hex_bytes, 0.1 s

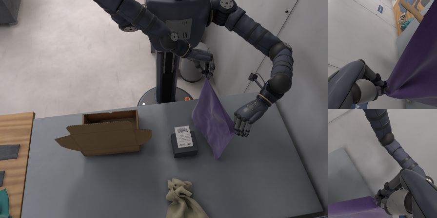R 196 782 615, 33 85 -42, 93 -22 28, 0, tips 16 43 125, 22 50 126, 5 51 127, -12 48 122, -28 49 109. L 303 813 374, -9 90 -43, 89 26 37, 0, tips 11 -51 123, 22 -49 125, 1 -51 126, -12 -47 121, -28 -49 109. Base. Camera 1196, 2 87 49, 100 -3 0

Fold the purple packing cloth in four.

8028027F7809804809FFF80080080080080080080080080080080080080080080080B8058127F5802808FFF800800800800800800800800800800800800800800800800800800
